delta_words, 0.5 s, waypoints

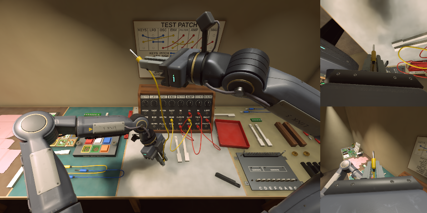R -34 164 351, -85 14 51, 52 0 86, 12. L 15 621 320, 45 85 -27, 50 1 87, 15. Base. Head 0 42. Camera 745, 0 67 74, 100 0 0

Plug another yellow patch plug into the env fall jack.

R right 0 close 12 L down 2 tipaway 0 close 15 B500500500 E499500
